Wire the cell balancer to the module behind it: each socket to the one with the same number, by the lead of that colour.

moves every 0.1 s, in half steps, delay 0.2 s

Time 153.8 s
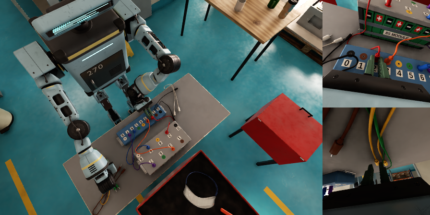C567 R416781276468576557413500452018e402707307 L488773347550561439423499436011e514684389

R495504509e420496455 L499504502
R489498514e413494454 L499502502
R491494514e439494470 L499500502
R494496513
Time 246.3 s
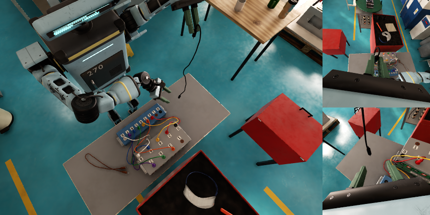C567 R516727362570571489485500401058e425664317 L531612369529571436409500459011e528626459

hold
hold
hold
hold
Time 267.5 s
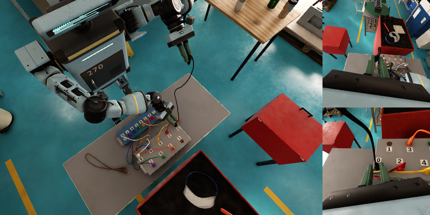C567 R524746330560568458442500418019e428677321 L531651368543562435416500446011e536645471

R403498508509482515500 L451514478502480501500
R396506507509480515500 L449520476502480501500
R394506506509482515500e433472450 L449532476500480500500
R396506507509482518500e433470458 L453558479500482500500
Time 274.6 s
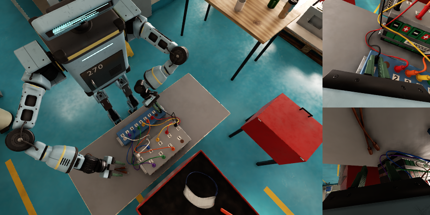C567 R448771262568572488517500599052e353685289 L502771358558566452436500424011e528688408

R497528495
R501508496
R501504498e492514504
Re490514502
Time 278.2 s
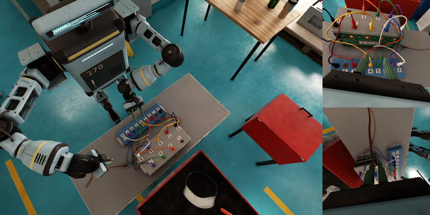C567 R438720271521596516436501577011e355657290 L471744332532569435410500456041e518671392

R483438512478452518500e511458512 L454476452502520501504
R485434511476450517500e507458514 L454472452502522501500
R487430510474452512500e500458516 L454472452502522501503
R487436510474452510500e493462515 L454478452502520501500
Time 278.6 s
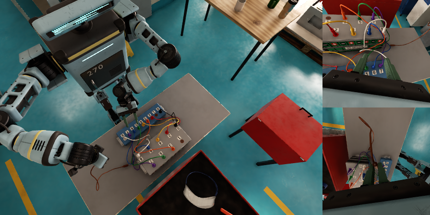C567 R435705274503600504412501548011e359647292 L461738322522569431405500470048e513667388

R490432510474450507500 L454474449500520500504
R490436510473452504500 L456476453500520500500
R491434508472452503500 L459474456500518500500
R492432509472452500500 L459478458502518501500
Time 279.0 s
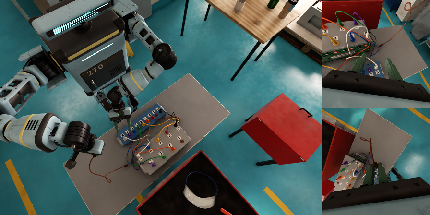C567 R432691276499599484401501512011e357639295 L451733311511570430401500485055e507662384

R494432511473452498500 L464480462502516501504
R495430512474452494500e456484516 L471482469500514500500
R497430510474452491500e450488516 L475486474500512500500
R497430513475450490500e447498514 L480490481500508500500
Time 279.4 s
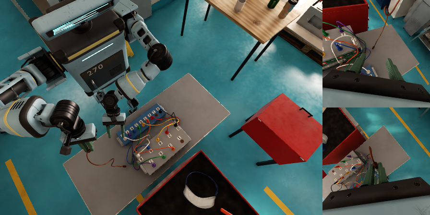C567 R430676278509593464403500475011e350634298 L442728302502571429400500497059e501660381

R499432514476452488500e447506511 L486492486500506500500
R500430516477452484500 L490494490
R500430516480452483500
R500414516483456483500
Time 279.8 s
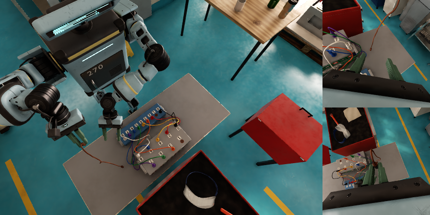C567 R430662281530584455416500445011e339633301 L439726298498571429400500503059e498659379

R499400514487466484500e474498512
R500392510493478489500e494476516
R501388506497488495500e514460517
R503392503 L500502500
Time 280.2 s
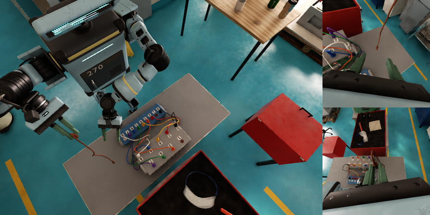C567 R429640284555572458439500421011e331636303 L438726298498571429400500503059e498659379

R503396500e545464506
R500416500
R500444500
R500470500
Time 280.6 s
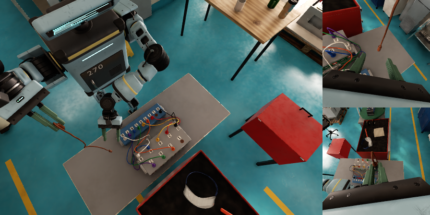C567 R430619285558571460442501418011e337627306 L438726298498571429400500503059e498659379

L500500500
hold
hold
hold
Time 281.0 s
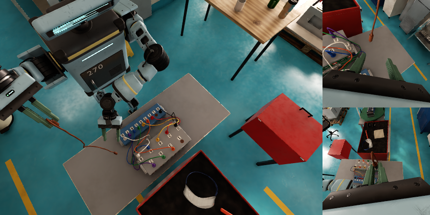C567 R430612285558571459442501419011e341623307 L438726298498571429400500503059e498659379

hold
hold
hold
hold
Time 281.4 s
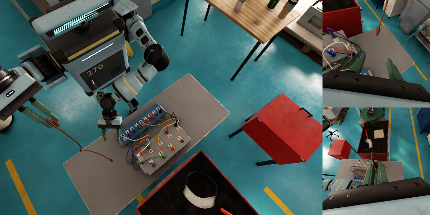C567 R430612285558571459442501419011e340624307 L438726298498571429400500503059e498659379

hold
hold
hold
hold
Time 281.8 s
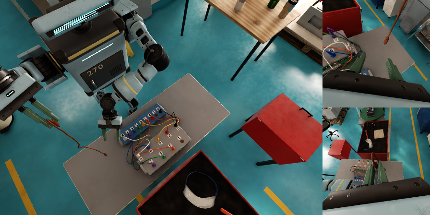C567 R430612285558571459442501419011e340624307 L438726298498571429400500503059e498659379

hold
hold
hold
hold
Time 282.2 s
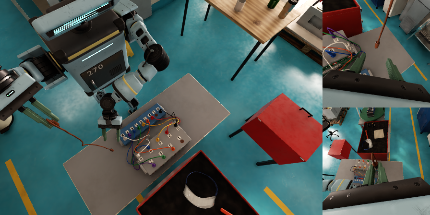C567 R430612285558571459442501419011e340624307 L438726298498571429400500503059e498659379

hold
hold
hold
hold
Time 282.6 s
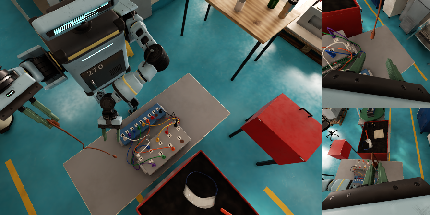C567 R430612285558571459442501419011e340624307 L438726298498571429400500503059e498659379

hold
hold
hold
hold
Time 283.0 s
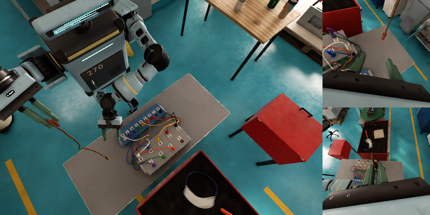C567 R430612285558571459442501419011e340624307 L438726298498571429400500503059e498659379

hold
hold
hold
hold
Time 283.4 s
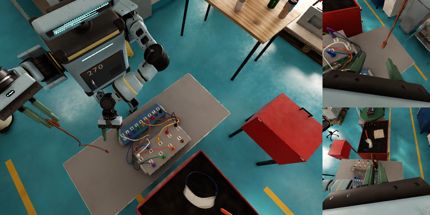C567 R430612285558571459442501419011e340624307 L438726298498571429400500503059e498659379

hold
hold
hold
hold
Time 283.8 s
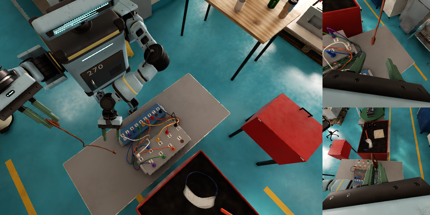C567 R430612285558571459442501419011e340624307 L438726298498571429400500503059e498659379

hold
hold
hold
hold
